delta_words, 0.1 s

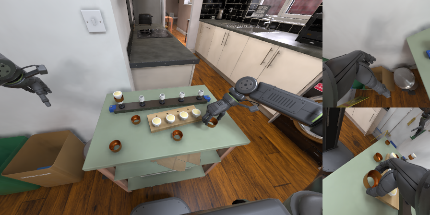R 244 415 325, 0 100 0, -97 0 -22, 45, tips 13 10 105, 20 67 106, 5 67 105, -8 34 50, -18 33 45. L -447 269 330, 0 100 0, 61 0 -80, 81, tips 13 10 103, 18 -89 104, 3 -90 105, -11 -90 102, -24 -88 86. Base. Head -9 44. Camera 491, 0 70 71, 100 0 0

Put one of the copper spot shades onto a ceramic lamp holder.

R right 3 up 32 away 55 cw 12 close 14t501513499i499493499m500494499r500501499l500500499 L right 0 B500500500 E499500
